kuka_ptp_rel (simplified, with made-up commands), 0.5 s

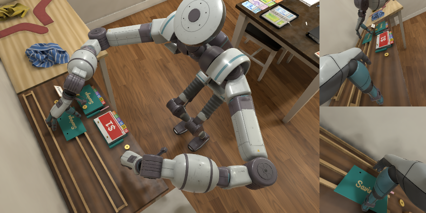R joints 106 45 -63 101 47 -82 54, 860 -201 49, 2 0 -100, 100 -8 2, 119, tips 22 -14 152, 30 130 153, 6 130 154. L joints 109 62 -64 106 102 -69 -28, 717 246 88, 0 1 -100, -37 93 0, 83, tips 21 14 152, 21 -124 154, 9 -54 93. Torso joints 275. Camera 874 633 1218, -34 -43 -83, -80 60 1

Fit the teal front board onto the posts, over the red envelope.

R: PTP_REL {A1 -0.61, A2 0.68, A3 0.28, A4 1.31, A5 0.09, A6 -0.16, A7 0.59}
L: GRIP(82.6)
